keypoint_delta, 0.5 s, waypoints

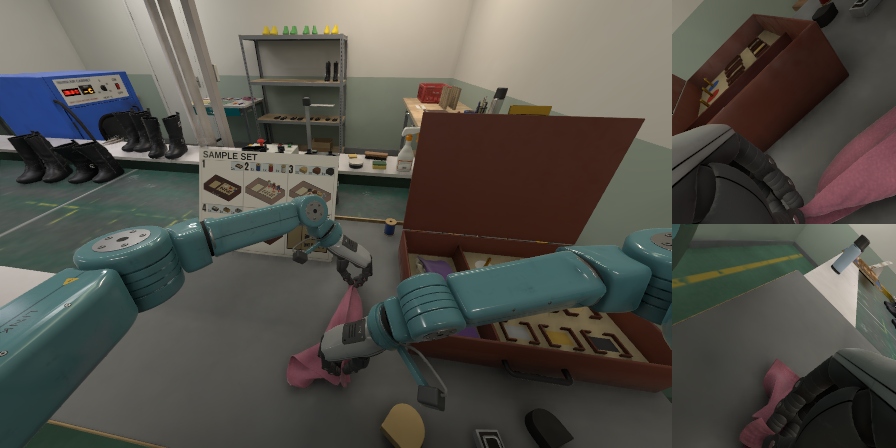R 14 455 166, 0 100 0, -99 0 14, 1, tips 15 41 123, 21 57 124, 4 57 125. L 43 456 363, 0 100 0, -99 0 11, 0, tips 16 -43 122, 21 -56 125, 4 -54 123. Base. Head 0 37. Camera 489, 0 60 80, 100 0 0

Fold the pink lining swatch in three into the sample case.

R500508501496500498504500498t501508497i500493497m500496498 L500508500500500500500500500t500494498i499508497m500501500 B500500500 E500500
